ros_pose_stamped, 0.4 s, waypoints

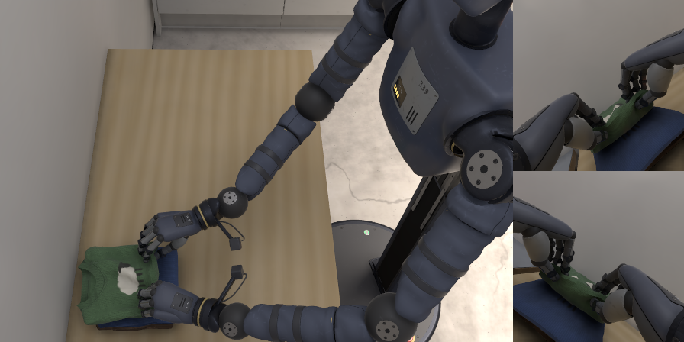R 654 21 84, 63 18 -75, 76 5 65, 5, tips 17 40 123, 21 60 125, 4 60 125, -13 54 122, -28 56 109. L 671 114 86, 52 -40 -76, -68 34 -64, 3, tips 15 -35 126, 21 -53 126, 4 -54 127, -13 -48 121, -28 -49 110. Base. Camera 609 610 1327, -17 -52 -84, -97 24 4
right_pose: {position: {x: 0.6543, y: 0.0214, z: 0.0844}, orientation: {x: 0.623, y: 0.699, z: 0.295, w: 0.190}}
right_gripper: {position: 0.0048}
right_thumb: {thumb_x: 0.0167, thumb_y: 0.0402, thumb_z: 0.1227}
right_index: {index_x: 0.0209, index_y: 0.0603, index_z: 0.1253}
right_middle: {middle_x: 0.0041, middle_y: 0.0597, middle_z: 0.1254}
right_ring: {ring_x: -0.0128, ring_y: 0.0541, ring_z: 0.1221}
right_little: {little_x: -0.0275, little_y: 0.0558, little_z: 0.1094}
left_pose: {position: {x: 0.6708, y: 0.1136, z: 0.0858}, orientation: {x: -0.476, y: 0.808, z: -0.322, w: 0.130}}
left_gripper: {position: 0.0029}
left_thumb: {thumb_x: 0.0153, thumb_y: -0.0355, thumb_z: 0.1256}
left_index: {index_x: 0.0212, index_y: -0.0530, index_z: 0.1264}
left_middle: {middle_x: 0.0042, middle_y: -0.0538, middle_z: 0.1268}
left_ring: {ring_x: -0.0129, ring_y: -0.0477, ring_z: 0.1215}
left_little: {little_x: -0.0278, little_y: -0.0493, little_z: 0.1097}
base: {forward: 0.0000, left: 0.0000, turn_left: 0.000}

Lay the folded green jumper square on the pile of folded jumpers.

right_pose: {position: {x: 0.6494, y: 0.0214, z: 0.0805}, orientation: {x: 0.621, y: 0.700, z: 0.295, w: 0.194}}
right_gripper: {position: 0.0000}
right_thumb: {thumb_x: 0.0186, thumb_y: 0.0623, thumb_z: 0.1125}
right_index: {index_x: 0.0205, index_y: 0.0446, index_z: 0.1192}
right_middle: {middle_x: 0.0043, middle_y: 0.0525, middle_z: 0.1223}
right_ring: {ring_x: -0.0128, ring_y: 0.0536, ring_z: 0.1219}
right_little: {little_x: -0.0274, little_y: 0.0558, little_z: 0.1094}
left_pose: {position: {x: 0.6661, y: 0.1142, z: 0.0820}, orientation: {x: -0.474, y: 0.807, z: -0.325, w: 0.135}}
left_gripper: {position: 0.0000}
left_thumb: {thumb_x: 0.0162, thumb_y: -0.0540, thumb_z: 0.1197}
left_index: {index_x: 0.0200, index_y: -0.0413, index_z: 0.1222}
left_middle: {middle_x: 0.0045, middle_y: -0.0475, middle_z: 0.1237}
left_ring: {ring_x: -0.0127, ring_y: -0.0481, ring_z: 0.1216}
left_little: {little_x: -0.0278, little_y: -0.0497, little_z: 0.1097}
